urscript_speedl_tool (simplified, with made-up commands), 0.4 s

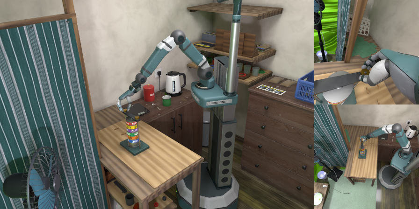R -257 838 1546, -3 95 -30, -100 -1 5, 19, tips 14 29 124, 24 60 125, 7 66 126. Base. Camera 1116, -2 46 89, 100 5 0

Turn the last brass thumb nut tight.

speedl(in_tool([0.003, -0.001, 0.001, 0.00, 0.00, 0.00]), a=5)
rq_move(192)
set_thumb([-0.025, -0.080, 0.027])
set_index([0.007, 0.039, 0.012])
set_middle([0.004, 0.054, 0.019])
set_base([0.000, 0.000, -0.002])
